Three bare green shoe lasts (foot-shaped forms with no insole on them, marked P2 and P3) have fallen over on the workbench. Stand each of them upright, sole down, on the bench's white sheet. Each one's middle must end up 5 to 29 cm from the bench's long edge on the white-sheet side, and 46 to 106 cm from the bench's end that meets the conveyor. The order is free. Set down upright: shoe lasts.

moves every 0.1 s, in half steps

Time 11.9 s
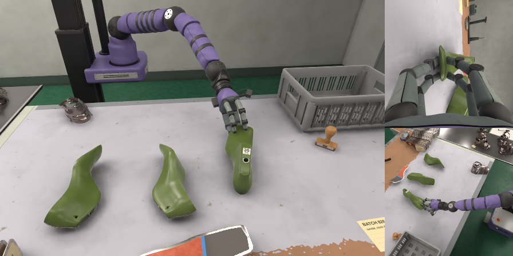C534 R532615418525540412497409458006t518478645i518500643m482501644r482477645e477557539

R505498524500498500500
R512498547500496500500i500474481m500471479r500531486
R515500563502492500500
R513500567502490500500e560550607
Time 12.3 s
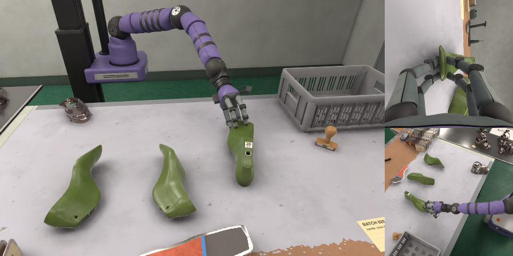C534 R534615426528541413499410457006t518478645i518500643m482501644r482477645e485559552

R516496573500490500500e552564609
R520494577498488500500e537556602
R520496579498486500500e525544587
R520498581500486500500
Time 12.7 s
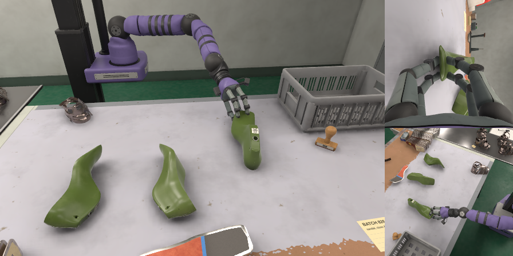C534 R539615443536541416503410457006t518478645i518500643m482501644r482477645e494572574

R520498581500486500500
R520500581500486500500
R520500581500486500500
R518500579500486500500
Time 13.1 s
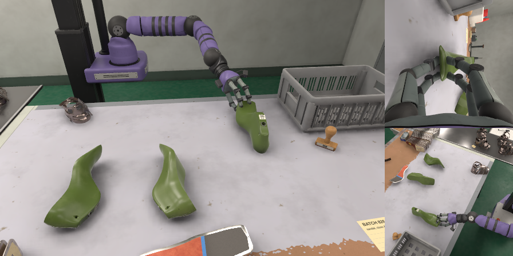C534 R544615461545541420507409458006t518478645i518500643m482501644r482477645e496577591

R516504571500486500500
R515508561500490500500
R512512547500494500500
R510512535502496500500
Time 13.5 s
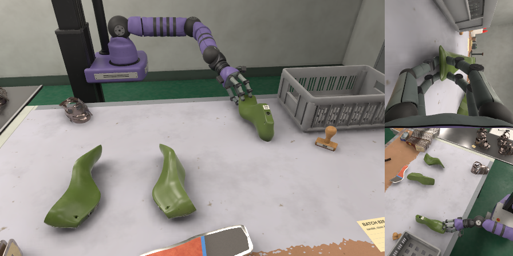C534 R547616475551540424510409459006t518478645i518500643m482501644r482477645e495581603

R505510520502496500500
R502504508
hold
hold
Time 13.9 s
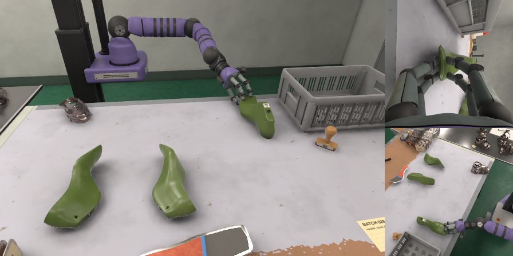C534 R548618478552540424511409460006t518478645i518500643m482501643r482476645e494582605

R500500500506498502500t500519492i500477484m500475482r500528488
R500500500508500504500t500508498i500490495m500488494r500512497
R500500500510500507500t500499500i500501500m500500501r500501500
R498500504510498507500m500501500r500499500
